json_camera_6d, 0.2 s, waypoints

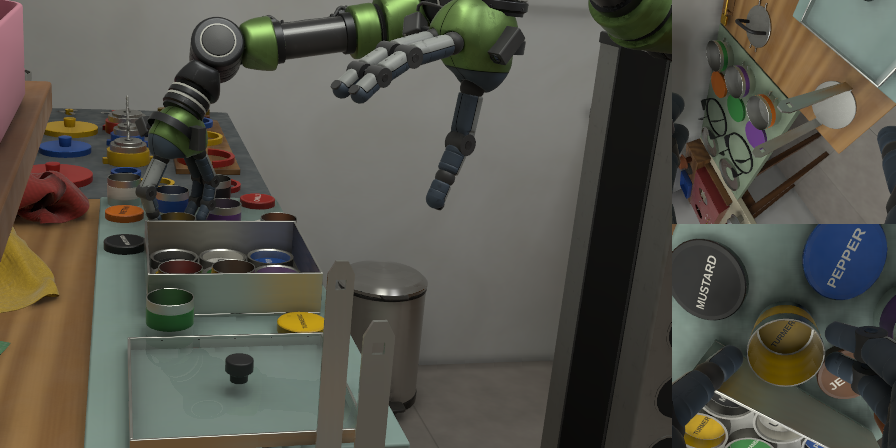R -221 -11 1317, -7 95 30, 60 -20 78, 56, tips 0 -37 145, 12 36 146, -12 36 147. L 55 -70 807, -59 78 -21, 52 57 64, 126, tips 0 75 145, 12 -74 147, -12 -74 147. Base. Camera 457, 7 -95 -30
{"right": {"position": [-0.221, -0.011, 1.317], "rotation": [-0.800, -0.229, 0.555, 0.597, -0.204, 0.776], "gripper": 0.056, "thumb": [0.000, -0.037, 0.145], "index": [0.012, 0.036, 0.146], "middle": [-0.012, 0.036, 0.147]}, "left": {"position": [0.055, -0.070, 0.807], "rotation": [-0.619, -0.271, 0.737, 0.518, 0.565, 0.642], "gripper": 0.126, "thumb": [0.000, 0.075, 0.145], "index": [0.012, -0.074, 0.147], "middle": [-0.012, -0.074, 0.147]}, "base": [0.000, 0.000, 0.000]}

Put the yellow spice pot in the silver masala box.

{"right": {"position": [-0.221, -0.011, 1.317], "rotation": [-0.800, -0.229, 0.555, 0.597, -0.204, 0.776], "gripper": 0.046, "thumb": [0.000, -0.032, 0.145], "index": [0.012, 0.031, 0.146], "middle": [-0.012, 0.031, 0.147]}, "left": {"position": [0.055, -0.070, 0.807], "rotation": [-0.619, -0.271, 0.737, 0.518, 0.565, 0.642], "gripper": 0.126, "thumb": [0.000, 0.075, 0.145], "index": [0.012, -0.074, 0.147], "middle": [-0.012, -0.074, 0.147]}, "base": [0.000, 0.000, 0.000]}
